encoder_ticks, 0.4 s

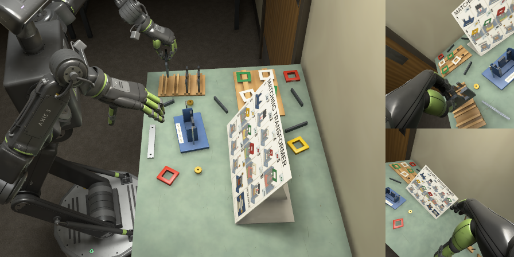R joints 36 115 14 108 117 -93 22, 286 -399 500, 0 0 -100, 100 0 0, 96, tips 15 -12 123, 21 106 124, 4 106 125, -13 107 122, -28 104 102. L joints 108 51 -105 130 63 -69 74, 431 137 215, 0 0 -100, -98 21 0, 3, tips 15 -36 124, 24 -54 125, 5 -53 125, -10 -43 56, -22 -41 51. Torso joints 446. Base. Camera 321 -1084 1234, 10 63 -77, 97 -22 -6
2456,3353,2204,3272,3382,984,2295,96,15,-12,123,21,106,124,4,106,125,-13,107,122,-28,104,102,3277,2625,857,3523,2764,1264,2891,3,15,-36,124,24,-54,125,5,-53,125,-10,-43,56,-22,-41,51,446,0,0,2048

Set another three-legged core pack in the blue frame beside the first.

2455,3353,2204,3271,3383,984,2294,96,15,-12,123,21,106,124,4,106,125,-13,107,122,-28,104,102,3273,2409,894,3510,2765,1160,3099,0,16,-55,117,22,-45,121,5,-43,119,-10,-43,56,-21,-41,51,446,0,0,2048
